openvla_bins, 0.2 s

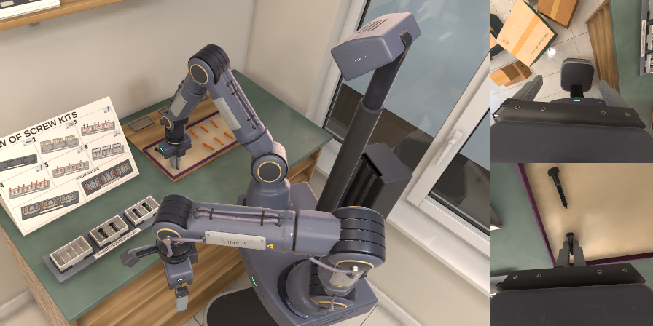R -261 4 1513, -13 69 71, 76 -39 52, 7. L -153 254 874, -13 69 71, -35 -70 62, 110. Base. Camera 1135, 13 -69 -71

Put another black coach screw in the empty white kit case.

129 120 118 128 128 128 11 128 128 128 128 128 128 255 128 128 128
